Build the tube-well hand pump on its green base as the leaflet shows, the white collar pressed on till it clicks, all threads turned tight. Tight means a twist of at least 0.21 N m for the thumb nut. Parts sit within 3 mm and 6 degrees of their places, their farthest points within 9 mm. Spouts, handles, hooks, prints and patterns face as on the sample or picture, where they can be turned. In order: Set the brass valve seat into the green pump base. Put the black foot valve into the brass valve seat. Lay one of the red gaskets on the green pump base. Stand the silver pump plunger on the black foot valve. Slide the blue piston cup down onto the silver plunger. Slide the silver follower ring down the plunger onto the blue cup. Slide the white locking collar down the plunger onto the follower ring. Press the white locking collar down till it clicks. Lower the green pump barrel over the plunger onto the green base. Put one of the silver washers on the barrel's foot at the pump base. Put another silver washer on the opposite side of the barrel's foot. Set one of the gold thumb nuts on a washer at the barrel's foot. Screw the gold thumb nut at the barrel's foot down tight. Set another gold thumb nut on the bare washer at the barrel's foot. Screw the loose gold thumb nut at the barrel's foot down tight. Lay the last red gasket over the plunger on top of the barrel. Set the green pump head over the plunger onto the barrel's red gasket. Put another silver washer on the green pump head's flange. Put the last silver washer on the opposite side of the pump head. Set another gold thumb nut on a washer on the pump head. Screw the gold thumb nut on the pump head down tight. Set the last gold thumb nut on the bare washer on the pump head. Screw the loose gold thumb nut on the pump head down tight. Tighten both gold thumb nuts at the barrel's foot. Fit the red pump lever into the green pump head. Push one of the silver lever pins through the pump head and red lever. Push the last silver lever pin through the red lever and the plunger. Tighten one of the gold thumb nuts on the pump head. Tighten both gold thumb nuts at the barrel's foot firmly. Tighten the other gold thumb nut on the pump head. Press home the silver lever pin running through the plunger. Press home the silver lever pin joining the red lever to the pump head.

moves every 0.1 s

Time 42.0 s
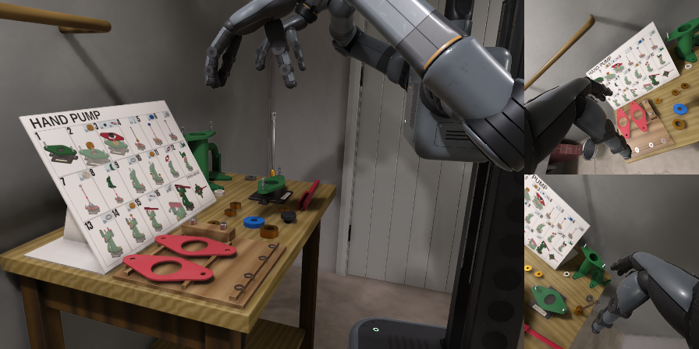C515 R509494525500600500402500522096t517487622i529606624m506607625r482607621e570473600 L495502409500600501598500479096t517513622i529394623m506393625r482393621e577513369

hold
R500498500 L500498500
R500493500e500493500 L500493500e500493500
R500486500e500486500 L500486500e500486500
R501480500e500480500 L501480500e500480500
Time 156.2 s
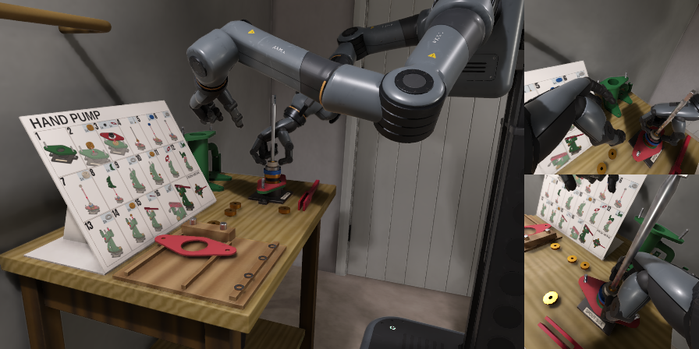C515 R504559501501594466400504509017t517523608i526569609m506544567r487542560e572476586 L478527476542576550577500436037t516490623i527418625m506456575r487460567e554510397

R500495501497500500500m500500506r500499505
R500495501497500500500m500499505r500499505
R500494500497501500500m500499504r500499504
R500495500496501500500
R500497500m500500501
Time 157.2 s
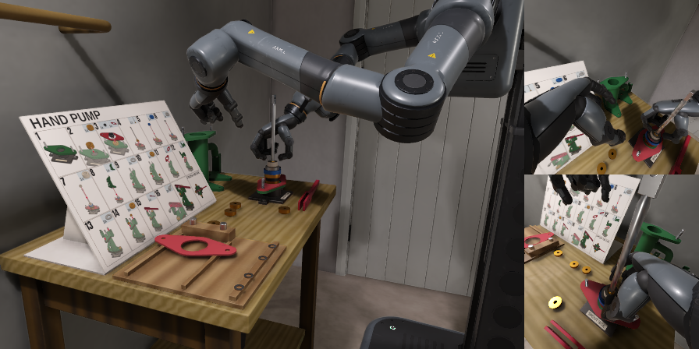C515 R504556501500591459401504509016t517524608i526569609m506544575r487540566e574477589 L478527476542576550577500436037t516490623i527418625m506456575r487460567e554510397

hold
Ri500495500
Rt500502500i500495500
hold
Rt500502500
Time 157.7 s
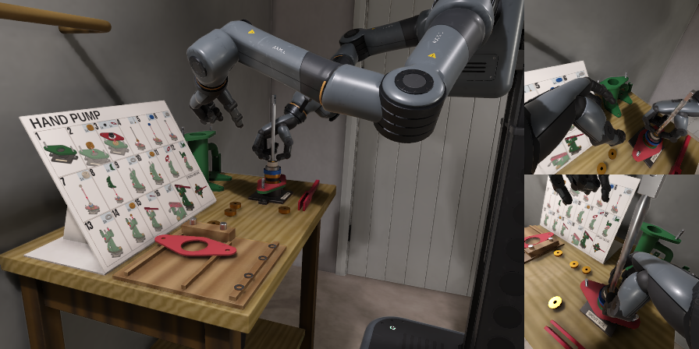C515 R504556501500591459401504509007t518529608i525561609m506544575r487540566e574477589 L478527476542576550577500436037t516490623i527418625m506456575r487460567e554510397

Rt500503500
hold
Rt500500499i500498499
Ri500500499
Rt500501500i500501500
Ri500501500
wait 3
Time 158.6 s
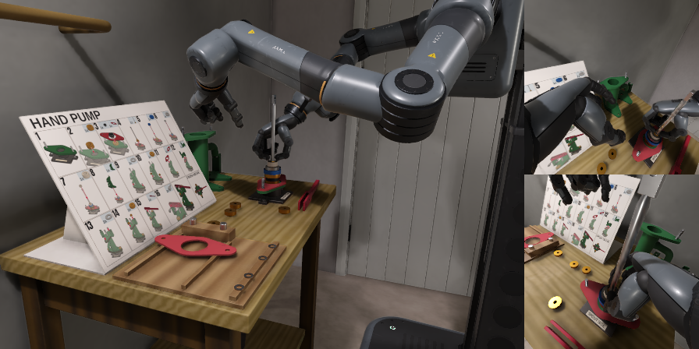C515 R504556501500591459401504509003t518532608i525560609m506544575r487540566e574477589 L478527476542576550577500436037t516490623i527418625m506456575r487460567e554510397

R500502500
R500504500e499500499
R501505500
R500506500t499500500
R500507500
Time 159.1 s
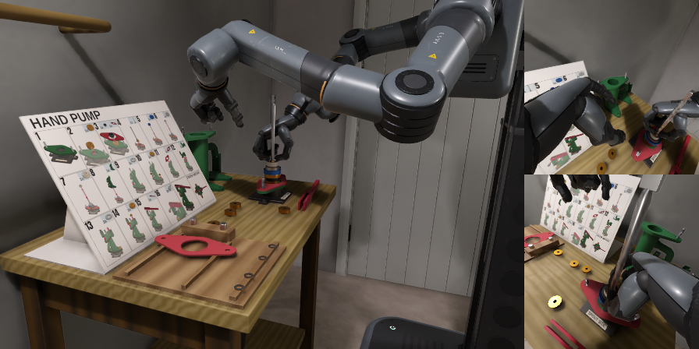C515 R504557501500591459400504509003t518533606i525560608m506544575r487540566e574477589 L478527476542576550577500436037t516490623i527418625m506456575r487460567e554510397

R500508501
R499510501t499499501
R499512501t499501501i500497500m500500499r500500499
R500513501t500504500i500496499m500500497r500500497
R500515501t500505500i500495498
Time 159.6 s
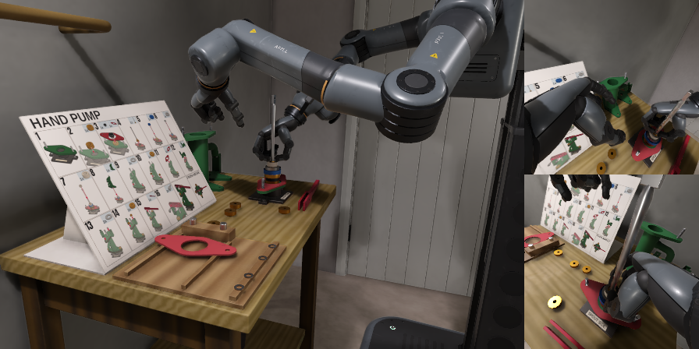C515 R504558501499591459400503509002t518532605i525558607m506544574r487540565e574478589 L478526476542576550577500436037t516490623i527418625m506456575r487460567e554510397

Ri500497499m500500497r500500497
Rt499502502i500499501m500500497r500500497
Rt499500503i500500502m500500497
hold
Ri500500501m500500497r500501498
